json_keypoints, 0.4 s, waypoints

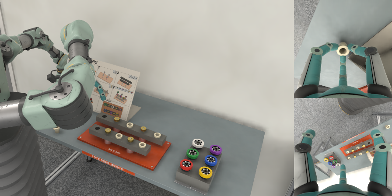R 383 14 445, 0 0 -100, 0 100 0, 142, tips 0 -82 147, 71 41 147, -71 41 147. L 165 768 36, 0 0 -100, 78 63 0, 28, tips 0 22 146, 19 -11 146, -19 -11 146. Base. Camera 512 -812 971, 10 85 -52, 100 -7 6
{"right": {"points": [383.1, 14.6, 565.5, 382.5, -66.6, 445.6, 382.9, 95.5, 445.4], "thumb": [0.0, -81.8, 146.7], "index": [70.7, 40.8, 146.7], "middle": [-70.7, 40.8, 146.7]}, "left": {"points": [164.3, 768.2, 156.1, 183.4, 783.2, 36.2, 146.2, 753.4, 36.1], "thumb": [0.0, 22.0, 145.8], "index": [19.1, -10.7, 145.9], "middle": [-18.8, -10.7, 146.1]}, "base": [0.0, 0.0, 0.000]}

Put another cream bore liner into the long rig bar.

{"right": {"points": [383.2, 14.7, 565.5, 382.5, -66.5, 445.6, 382.9, 95.6, 445.4]}, "left": {"points": [164.8, 750.7, 208.4, 177.1, 760.0, 88.3, 151.5, 739.5, 88.5], "thumb": [0.0, 12.6, 141.8], "index": [6.9, -3.9, 140.0], "middle": [-5.3, -3.5, 140.1]}, "base": [0.0, -0.1, 0.000]}
